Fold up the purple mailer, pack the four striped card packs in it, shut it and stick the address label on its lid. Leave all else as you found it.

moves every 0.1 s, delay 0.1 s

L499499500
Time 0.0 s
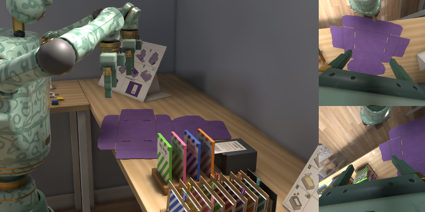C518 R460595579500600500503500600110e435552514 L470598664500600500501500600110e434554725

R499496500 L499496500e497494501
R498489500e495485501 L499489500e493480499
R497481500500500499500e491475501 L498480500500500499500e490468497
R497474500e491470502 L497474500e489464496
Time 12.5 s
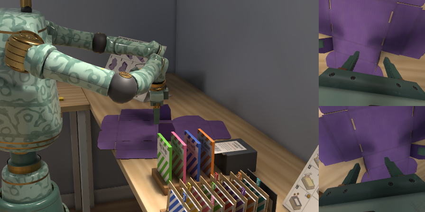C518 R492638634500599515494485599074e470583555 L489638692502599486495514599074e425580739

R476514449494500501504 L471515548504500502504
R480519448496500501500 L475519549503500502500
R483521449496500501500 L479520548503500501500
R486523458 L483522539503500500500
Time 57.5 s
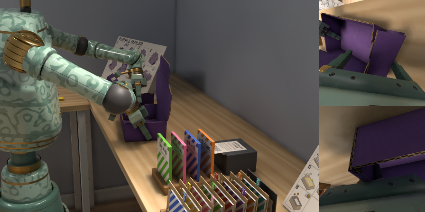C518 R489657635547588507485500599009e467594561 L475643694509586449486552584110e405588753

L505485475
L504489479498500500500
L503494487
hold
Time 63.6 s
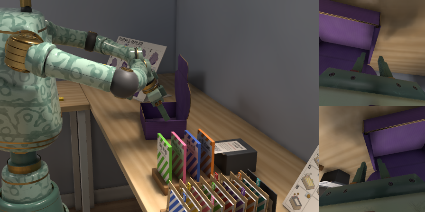C518 R505634638543590507477503597033e472580563 L497634702547589501496501600043e417579748

R494468482488471511497 L500465517496530505504
R495471479487468512500 L502466520496534505500
R495474476487468512500 L503467520495534503508
R496478469489469510500 L504470519495533499500
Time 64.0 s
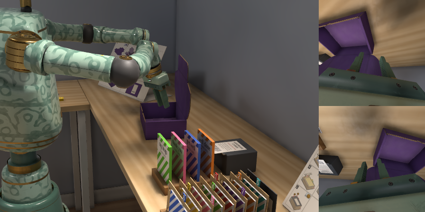C518 R503621629524597505436512576030e473570556 L498619710535591475542509590055e413573752

R497482461491471508500 L507475518494531494510
R498489451494474506500 L511482516493527487500
R500496444496476505500 L514487514492524482505
R500501440497477504500 L512491511493518483500
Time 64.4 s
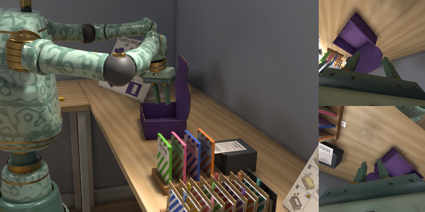C518 R502616609513599504410511543030e468568541 L503611718534581452576506564070e413575752

R500502439497478503500 L509495508495513487500
R500503439497479503500 L505497504497507493500
R500503440497479504500 L501499501
R500502441497479504500 L499499500500500499500
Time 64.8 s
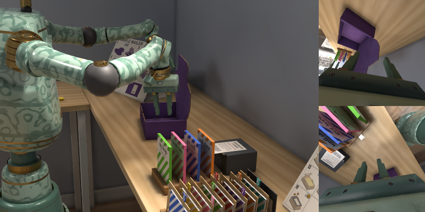C518 R502617583507600503401507512030e457569523 L505609720536574443584500554070e413577751

R500502441497479503500 L499500500
R500502443497479503500
R501502446497480503500
R500502457498484502500
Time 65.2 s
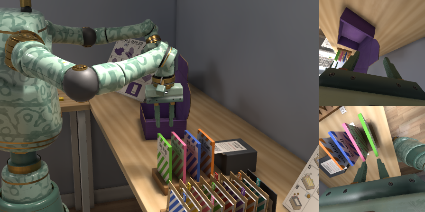C518 R503618559501600501402501480030e447569512 L505609720537574443584499554070e413578751

R499501469498489501500
R500500484
R500500495499498500500
hold
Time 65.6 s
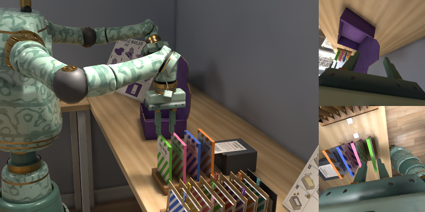C518 R503618550500600500405500470030e444569509 L505609720537574443584500554070e413578751

R499500501500500500500
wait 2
R499499500
R498498499 L500499500
R497498499
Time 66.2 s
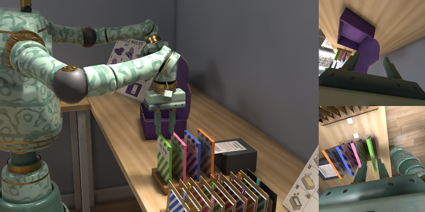C518 R502618550500600500405500470030e443569509 L505609720537574443584500554070e413578751

hold
L499499500
R500500500
R500501500
R500510498
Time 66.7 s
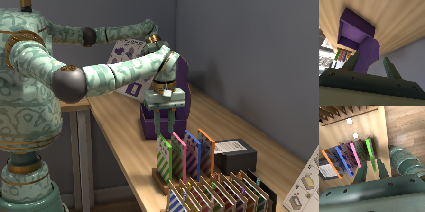C518 R502618550500600500405500470030e443569509 L505609720537574443584500554070e413577751

R500521495
R500527494500499500500
R500525495500499500489
R500518497
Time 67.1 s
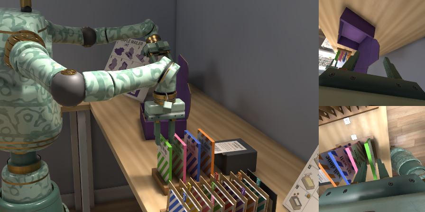C518 R502628548500600500405499469019e442572509 L505609720537574443584500554070e413577751

R499509499500500499489
R499503500
R499501500
R500492500
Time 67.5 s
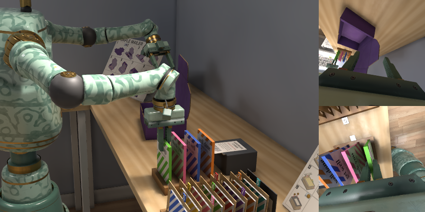C518 R502630548501600500405500469009e442572509 L505609720537574443584499554070e413577751

R500479500
R499465500
R499456501
R499454505500501501500
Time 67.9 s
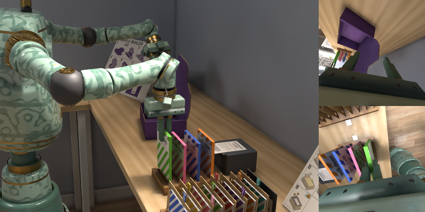C518 R502617548501600500405500469009e442568508 L505609720537574443584500554070e413577751

R500457512501503502500
R500472529503512504500
R500488546504521506500
R500498555505525507500
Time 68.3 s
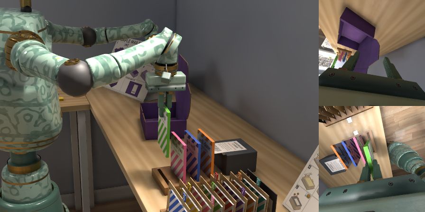C518 R502605560495600504401496487009e449564514 L505609720537574443584499554070e413577751

R500501557506526507500
R500503557506526506500
R500503557506526506500
R501503558506526507500
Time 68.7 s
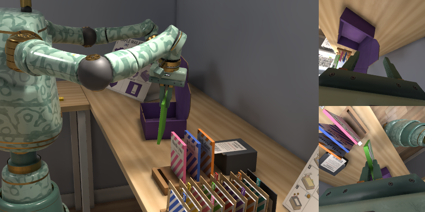C518 R502606584490598515404486524009e459564525 L505609720537574444584499554070e413577751

R501502559506526507500
R501502558506526506500
R501502557506526506500
R502502557506525506500
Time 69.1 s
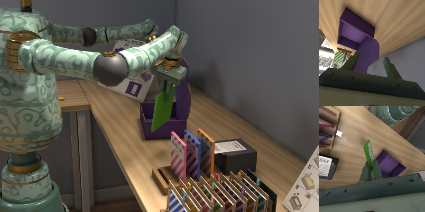C518 R503608610488596527422474558009e467565538 L505609720537574443584500554070e413577751

R502502557506525506500
R502502555506525506500
R502502552506524505500
R502502542505519504500
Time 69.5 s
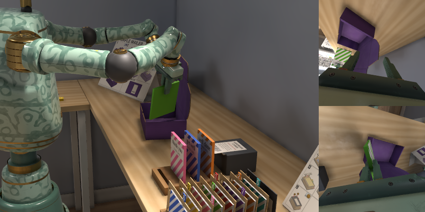C518 R504609634491592538451463579009e472566552 L505609720537574443584500554070e413577751

R502501530504513503500
R501500516503508501500
R500499505501503500500
hold
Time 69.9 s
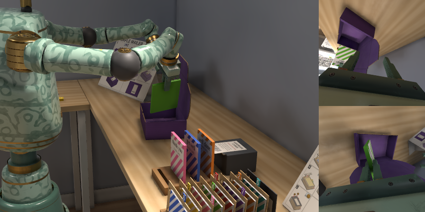C518 R504609642494591541463459583009e473566557 L505609720537574443584500554070e413577751

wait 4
R500499499
hold
hold
hold
R498506509503502502500
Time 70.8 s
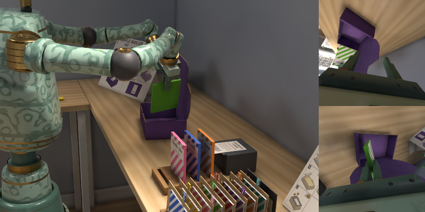C518 R505609642494591542463459583009e473566556 L505609720537574443584500554070e413578751

R497514519505505504500
R496520529507508506500
R495523536509509507500
R495526538510510507500
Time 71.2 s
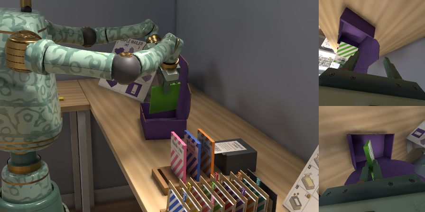C518 R503616651492587549473450582009e473574563 L505609720537574443584500554070e413577751

R495526536509510507500
R496523529507507505500
R496520522506505503500
R497518516
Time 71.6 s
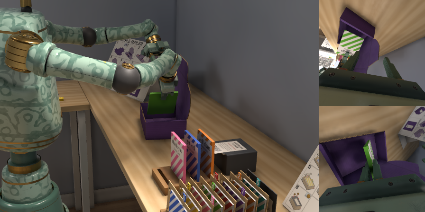C518 R502627665491579560487439578009e472583570 L505609720537574443584500554070e413577751

R498519513503501500500
R498519511
R498517509502500500523
R499512505
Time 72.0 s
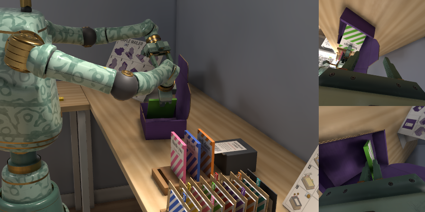C518 R501636671491577563489436576011e470588575 L505609720537574443584500554070e413577751

R499508500500500500540
R499508497498500500540
R500511495495500499540
R500520493488500498538
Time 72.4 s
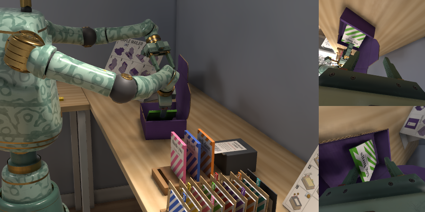C518 R501640671491578562489437577086e469590576 L505609720537574443584500554070e413577751

R500527492481500497500e503489522
R500525489476500497500
R502514485475500497488
R502490484484499497500
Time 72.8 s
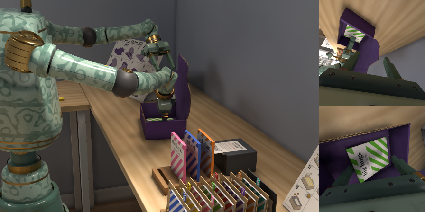C518 R501650667494593537487463592109e470584586 L505609720537574443584500554070e413578751

R502467484494497498481
R502456478500492497500
R503456471503486496488
R503462461502480496500
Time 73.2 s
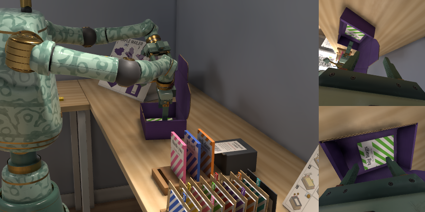C518 R503637658497596528478472593067e473575576 L505609720537574443584500554070e413578751

R504471452500476496495
R504481447499475496500
R504490443497475496495
R504494441496475496500
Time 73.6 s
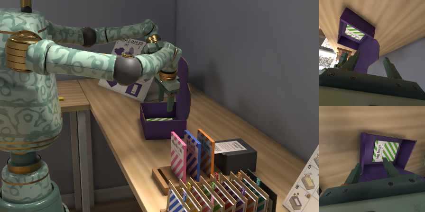C518 R504626638493596526446474580057e473572558 L505609720537574443584500554070e413578751

R504494440496474496495
R504494441497474496500
R505495440497474495495
R505495440496474495500
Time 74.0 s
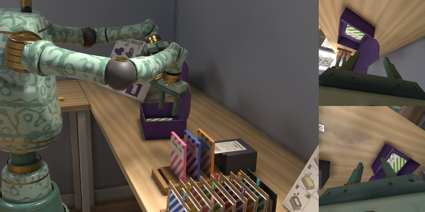C518 R507624612491598518418483555047e468571542 L505609720537574443584500554070e413578751

R504494441496475496495
R505494441496475496500
R505495441496475496495
R505494440496474495500
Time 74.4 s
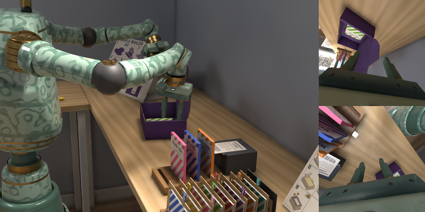C518 R509621587493599510403491522037e462570529 L505609720537574443584500554070e413578751

R505494441496475495495
R505494443496476495500
R505495447496478496500
R504496458497482497500
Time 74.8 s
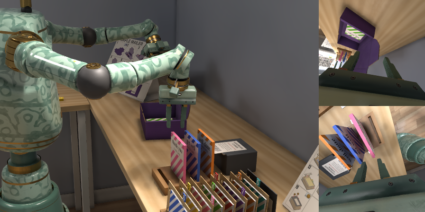C518 R512619562497600503401498485032e453570518 L505609720537574443584500554070e413578751

R503497471498487498500
R502498484498493498500
R500499495499498499497
R499499500500500500497
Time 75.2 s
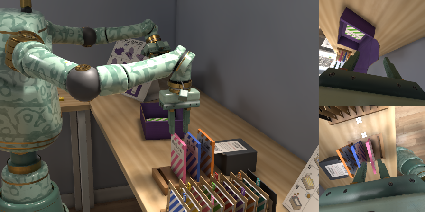C518 R513618551500600500405500469032e451569515 L505609720537574443584500554070e413578751

hold
R500500500
hold
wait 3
R500511500e500501500
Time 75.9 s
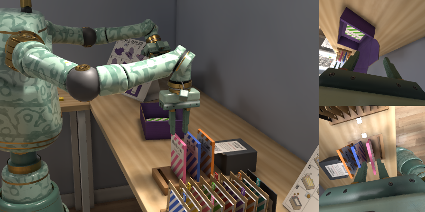C518 R513618551500600500405500469029e451569516 L505609720537574443584500554070e413578751

R500523500
R500527501
R500524501500500500490
R500516500
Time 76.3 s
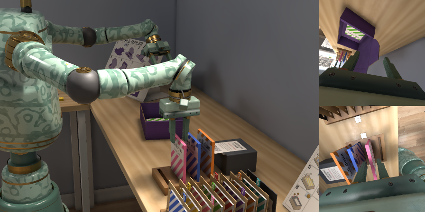C518 R513627551500600500405500469029e451573516 L505609720537574443584500554070e413578751

R500508500500500499479
hold
R499500500500500500500
hold
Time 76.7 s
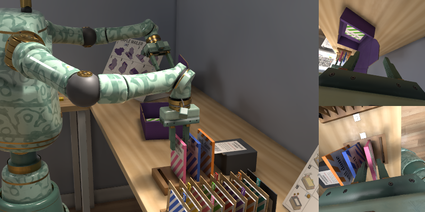C518 R513630551500600500405500469017e450574516 L505609720537574443584500554070e413578751

hold
hold
R500498500
R500487500
R500473500
